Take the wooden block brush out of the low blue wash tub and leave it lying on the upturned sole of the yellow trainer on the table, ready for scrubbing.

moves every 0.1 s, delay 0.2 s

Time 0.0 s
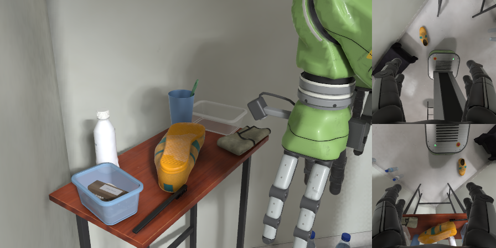C523 R583573412500600500443500418126t518426647i518574647m482574647r482426647e648538382 L541573351500600500557500582126t518574647i518426647m482426647r482574647e592538300

hold
R501500499 L497498503501500501500
L490495509502501503500
L481490518503502505500
L472486526505502506500
L467484531506502508500
L464483533507503509500
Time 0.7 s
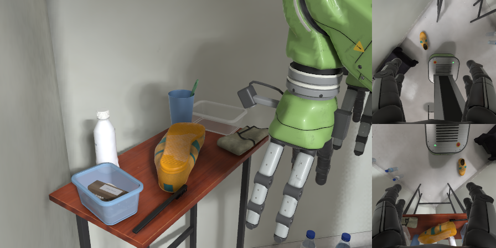C523 R583573411500600500443500418126t518426647i518574647m482574647r482426647e649538382 L534569358494600504559500581126t518574647i518426647m482426647r482574647e586539306

L463482533507503509500
L462481533508503510500e476499524
L462482534508503510500e478496522
L463482534508503510500
L463482534508503510500
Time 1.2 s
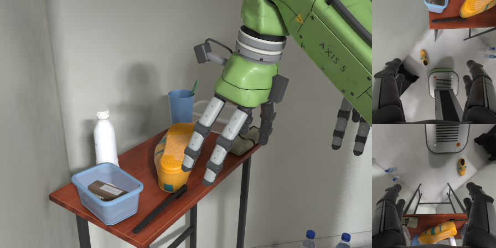C523 R583573411500600500443500418126t518426647i518574647m482574647r482426647e649538382 L514561376480597516563500578126t518574647i518426647m482426647r482574647e573539319

L462481534509503510500
L462482534509503509500
L462482533509503509500
L462483533509503510500
L462482533509503510500
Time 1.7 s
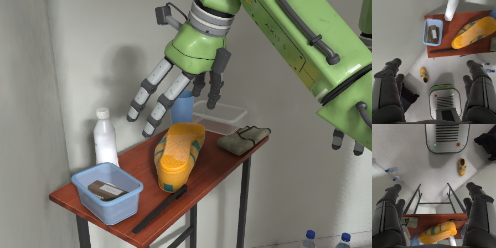C523 R583573411500600500443500418126t518426647i518574647m482574647r482426647e649538382 L493552394467590529567500574126t518574647i518426647m482426647r482574647e561537331

L462482533509503509500
L462482533509503509500
L463484532509502509500
L466485530509502509500
L472487524508502507500
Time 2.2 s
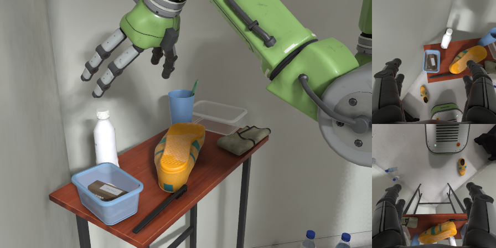C523 R583573411500600500443500418126t518426647i518574647m482574647r482426647e649538382 L473543412457579543570500571126t518574647i518426647m482426647r482574647e549532340

L479490517506502506500
L488493509504501504500
L496497503
hold
hold
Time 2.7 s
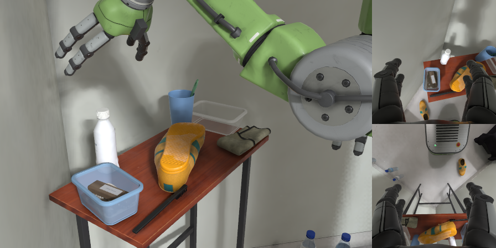C523 R583573411500600500443500418126t518426647i518574647m482574647r482426647e649538382 L463539421452572550572500569126t518574647i518426647m482426647r482574647e544528343

hold
R500499500
hold
L501499498
hold
hold
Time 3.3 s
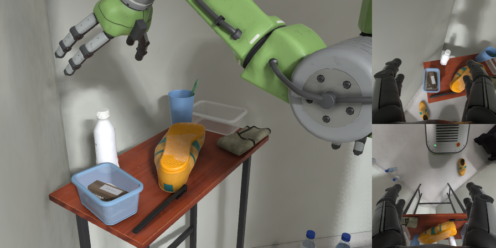C523 R583573412500600500443500418126t518426647i518574647m482574647r482426647e649538382 L463539421452572550572500569126t518574647i518426647m482426647r482574647e545529343

hold
R501501499 L501501500
R501505499e499506500 L501505500e498507501
R501511499e499512500 L501510499e498513501
R501517499e499517500 L500516499e499518500
R500521500e499521500 L500520499e499521500
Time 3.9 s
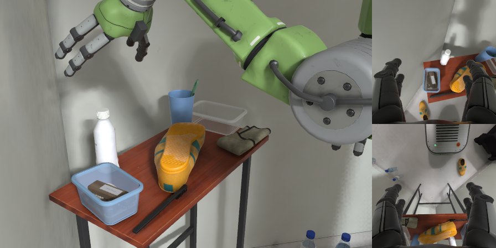C523 R583574411500600500443500418126t518426647i518574647m482574647r482426647e649541382 L463541420452572550572500569126t518574647i518426647m482426647r482574647e545532343

R500526500e499526500 L501526499e500525500
R501530499e499530500 L501529499e501528499
R501528499e500529500 L501528499e500526499
R501523499e499525500 L501524499e500524500
R501521499e499522500 L501521499e499522500
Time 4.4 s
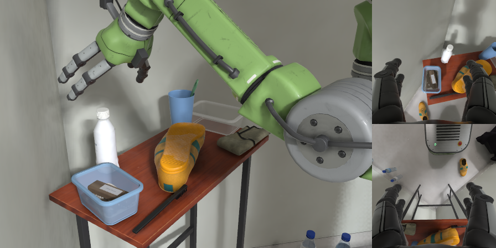C523 R583588412500600500443500418126t518426647i518574647m482574647r482426647e649554382 L463554420452572550572500569126t518574647i518426647m482426647r482574647e545545343

R501522499e499522500 L501521499e499522500
R500522499e499522501 L501521500e499522500
R500522500e499523501 L501522500e499522500
R500522500e499523500 L501521500e499522500
R501522499e499523500 L501521499e499522500
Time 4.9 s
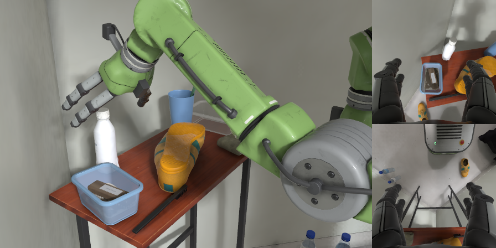C523 R583599411500600500443500418126t518426647i518574647m482574647r482426647e649566382 L463566420452572550572500569126t518574647i518426647m482426647r482574647e545556343

R501522499e500523500 L501522499e499523500
R501522499e500523500 L500523499e499523500
R501522499e499523500 L500522499e499523500
R501522500e499523500 L500521499e499522500
R500522500e499522500 L501521499e500522500
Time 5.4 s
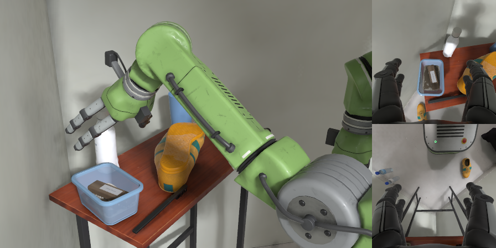C523 R583611411500600500443500418126t518426647i518574647m482574647r482426647e649578382 L463578420452572550572500569126t518574647i518426647m482426647r482574647e545568343

R500521499e499521500 L501521499e500521500
R501517499e499518500 L501517499e499519501
R501512500e499514500 L501512500e498516502
R501506500e499508500 L501505500e499509501
hold
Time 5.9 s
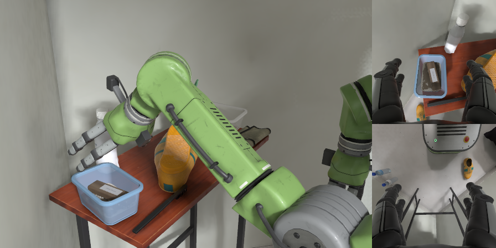C523 R583622412500600500443500418126t518426647i518574647m482574647r482426647e649587382 L463588420452572550572500569126t518574647i518426647m482426647r482574647e544579343

hold
hold
R500500499
hold
Lt500492503i500504502m500504502r500496502
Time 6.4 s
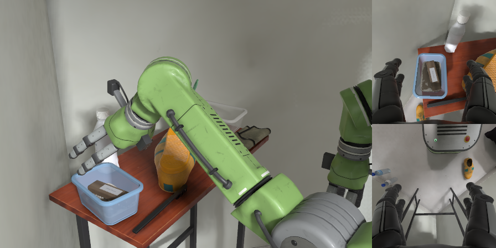C523 R583623412500600500443500418126t518426647i518574647m482574647r482426647e649588382 L463589420452572550572500569126t518574647i518426647m482426647r482574647e544579343

Lt500463510i500519507m500519507r500486506
Lt500431507i500542510m500542510r500463510
Lt500409489i500554508m500554508r500442507
Lt500421476i500548503m500548503r500454504
Lt500454479i500531499m500531499
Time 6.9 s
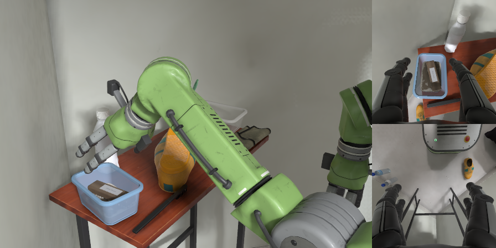C523 R583623411500600500443500418126t518426647i518574647m482574647r482426647e649588382 L463589420452572550572500569032t518508655i518460657m482460657r482543656e544579343

Lt500480487
Lt500487490i500521498r500493499
Lt500488490r500493499
L498502501t500487489
L493506504501499499500t500486487i500520498
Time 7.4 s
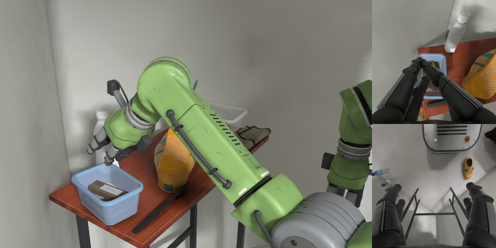C523 R583623411500600500443500418126t518426647i518574647m482574647r482426647e649588382 L463589420452572550572500569000t518479645i518469658m482490656r482513656e544579343

L487513508502498498500t500485487i500519498
L483519512502498498500t500485486i500518499
L485523511502498499500t500482483
L489525508502498499500t500483484i500517499
L494524504i500517499
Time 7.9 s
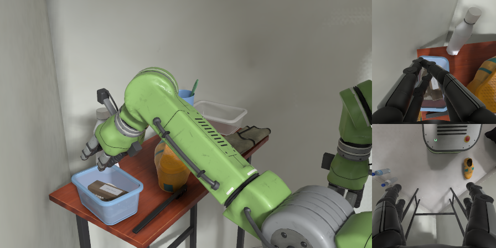C523 R583623412500600500443500418126t518426647i518574647m482574647r482426647e649588382 L457596425452572550570497571000t518480643i518470658m482490656r482509655e541577345

L498519502t500483484i500517499
L500512500t500483484i500509500
Lt500484484i500515499
Lt500485484i500509500
Lt500485483i500515499
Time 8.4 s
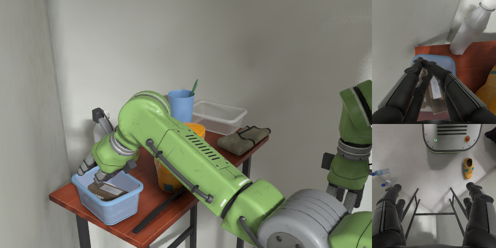C523 R583623411500600500443500418126t518426647i518574647m482574647r482426647e649588382 L455605426452572551569495572000t518480643i518469658m482490656r482509655e541580345

Lt500486487i500510500m500498500r500502500
Lt500503498i500511499m500497500r500503500
Lt500508500
Lt500507500i500511499m500497500r500503500
Lt500507500m500495501r500507501
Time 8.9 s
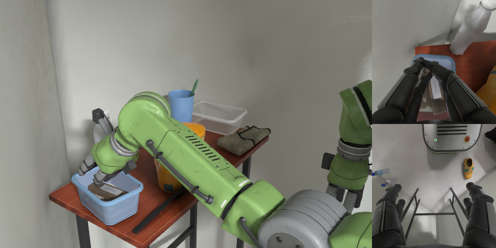C523 R583623411500600500443500418126t518426647i518574647m482574647r482426647e649588382 L455605426452572551569495572000t518486642i518475658m482488655r482511655e541580345

Lt500506500i500505500m500494501r500507501
Lt500506500i500504500m500494501r500507501
Lt500506501m500495501r500507501
Lt500505501m500495500r500507501
Lt500505501i500502500m500496500r500507501
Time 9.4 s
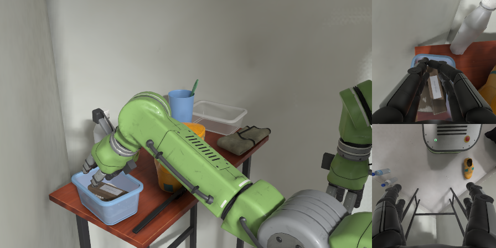C523 R583623411500600500443500418126t518426647i518574647m482574647r482426647e649588382 L455605426452572551569495572000t518497643i518482657m482481657r482520656e541580345

Lt500505501m500497500r500506500
Lt500505501m500494501r500505500
Lt500505501m500494500r500505500
Lt500502500m500497500r500504500
L501504499t500502500m500498500r500504500
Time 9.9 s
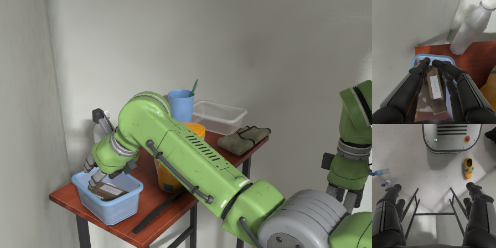C523 R583623411500600500443500418126t518426647i518574647m482574647r482426647e649588382 L455605426452572551569495572004t518504644i518484657m482474657r482528657e541580345

L501511499t500502500m500496500r500504500
L501514499t500501500r500504500
L501513500r500504500
L501508500t500499499m500496500r500504500
Lm500496500
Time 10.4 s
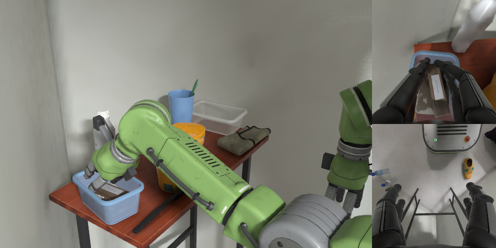C523 R583623411500600500443500418126t518426647i518574647m482574647r482426647e649588382 L455609426452572551569496572006t518506644i518484657m482472657r482531657e541581345

L501503499r500504500
Lt500499499
Lt500497499i500506498m500500501r500500501
Lt500478499m500517499r500481499
L501502500t500461492i500505499m500521498r500478498
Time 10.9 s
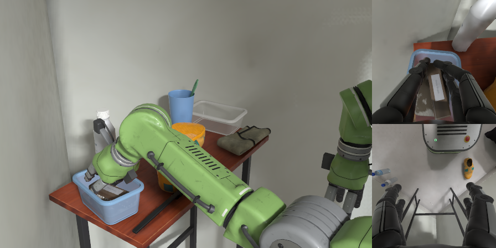C523 R583623411500600500443500418126t518426647i518574647m482574647r482426647e649588382 L455611426452572550569496572003t518505643i518486657m482472657r482531657e541582345

Lt500459487m500515498r500483498
Lm500513498r500484498
L501495499t500479486i500517498m500515498r500483497
L500487499t500486489m500518497r500480496
L500478499t500489490m500518497r500479495
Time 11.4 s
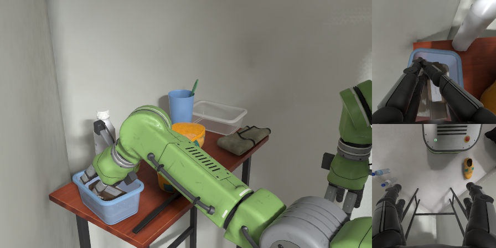C523 R583623411500600500443500418126t518426647i518574647m482574647r482426647e649588382 L455611426452572551569495572000t518478644i518468658m482476658r482521658e542582345

L501471499t500488490m500520496
L501465499t500485489m500521496
L501460500t500484488m500524495
L500463500t500483488i500521498m500528494r500479495
L501472499t500484489m500529493r500477494
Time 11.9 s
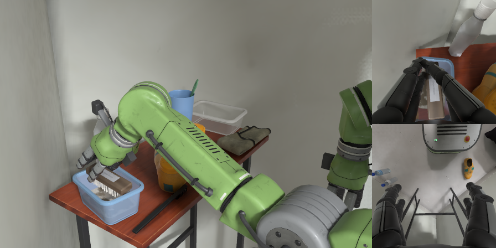C523 R583623411500600500443500418126t518426647i518574647m482574647r482426647e649588382 L455596426452572551569495572000t518479644i518469658m482476658r482520657e540576346

L501483499t500484489m500531492r500475494
Lt500485489i500521498m500533491r500473493
Lt500485488m500534490r500471492
Lt500486488i500520498m500535489r500469492
Lm500537489r500468491
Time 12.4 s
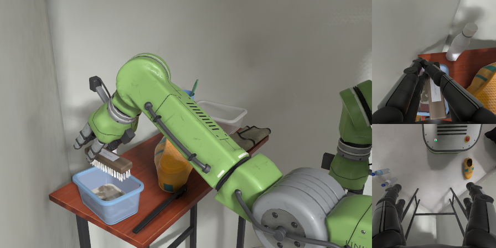C523 R583623411500600500443500418126t518426647i518574647m482574647r482426647e649588382 L455589426452572551569495572000t518479645i518469658m482478657r482522657e539572347

L504497504500501500500t500486487i500519498m500538488r500466491
L511495511500502500500t500481483m500540487r500464490
L520492522500504501500t500482483i500518499m500540486r500463489
L528491531500506501500t500486486i500513499m500541485r500460488
L534490537499507501500i500518499m500542485r500458487
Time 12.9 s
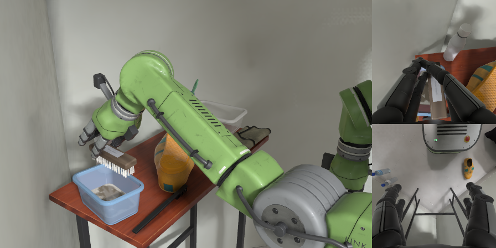C523 R583623411500600500443500418126t518426647i518574647m482574647r482426647e649588382 L459587431454572552571496570000t518478643i518469658m482480657r482524658e540571350

L535491538499507501500t500488487i500518499m500544484r500456486
L536492539499507501500t500486486i500517499m500545483r500455485
L536494539500508501500t500485485i500516499m500547481r500453483
L536497539500508501500t500482482i500508500m500546482r500452482
L536500539500508501500t500486485i500514499m500547481r500450481
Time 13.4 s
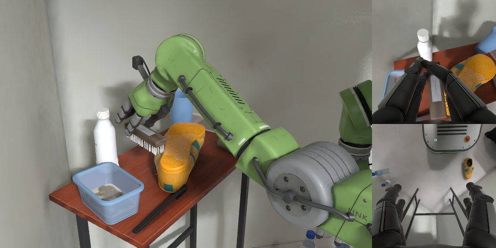C523 R583623412500600500443500418126t518426647i518574647m482574647r482426647e649588382 L477583452459572556580498560000t518481642i518470658m482480657r482523658e546566359

L533504537500507501500t500485484i500507500
L530509532500506501500i500514499m500548480r500450480
L521514522500505501500t500486486i500508500m500549480
L510518510t500484485i500513499
L502518501t500483484i500508500
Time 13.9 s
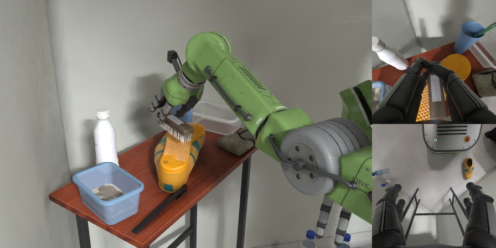C523 R583623412500600500443500418126t518426647i518574647m482574647r482426647e649588382 L492587470465572560586500550000t518482641i518471658m482480657r482522658e552562368

L500514498i500513499
L500507498i500508500
Li500513499
L500500498
Li500508500
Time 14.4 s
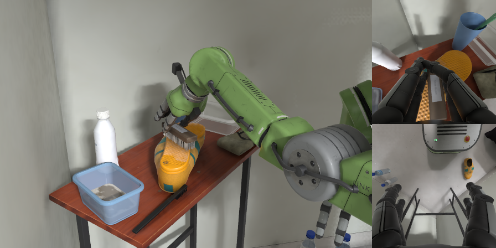C523 R583623412500600500443500418126t518426647i518574647m482574647r482426647e649588382 L493593471465572561587500550000t518481641i518471658m482480657r482522658e553565367

Li500513499
Lt500486486i500508500
Lt500483484i500513499
Lt500483485i500508500
Lt500483484i500513499
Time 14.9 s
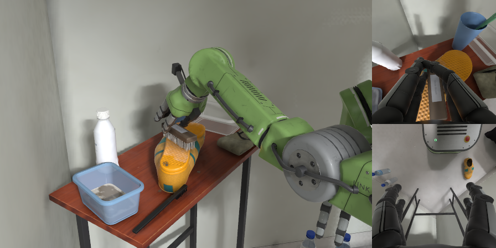C523 R583623412500600500443500418126t518426647i518574647m482574647r482426647e649588382 L493593470465572561587500550000t518482641i518471658m482480657r482522658e553565367

Li500508500
Lt500483484i500513499
Li500508500
Lt500486487i500507500m500507499r500492499
Lt500506500i500497500m500497500r500503500
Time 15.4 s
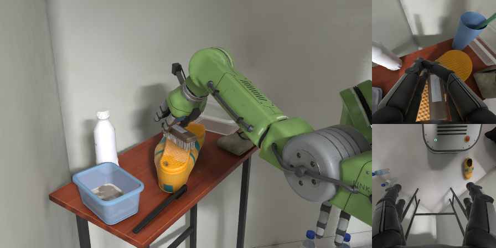C523 R583623412500600500443500418126t518426647i518574647m482574647r482426647e649588382 L493593470465572561587500550000t518481641i518470658m482480657r482522658e553565367

Lt500528509i500479497m500479499r500521499
Lt500560513i500461492m500459494r500543493
Lt500584504i500461490m500456491r500544490
Lt500564497i500475493r500530491
Lt500533494i500484494m500480493r500518493
